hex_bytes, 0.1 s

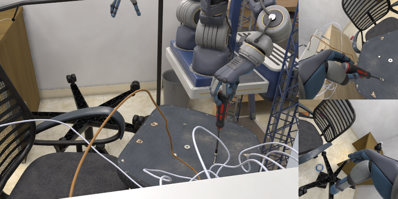R -90 337 1221, 0 100 0, -98 0 -18, 81, tips 13 -10 103, 18 89 104, 3 90 105, -11 90 102. L 192 407 688, -3 100 -3, 91 4 41, 22, tips 14 -20 104, 20 -54 105, 6 -55 105, -8 -36 47. Camera 1289, 0 51 86, 100 -1 0

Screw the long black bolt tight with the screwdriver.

8028008008008007FF00080080080080080080080080080080080080080880C800804828AC6E90800800800800800800800800800800800800
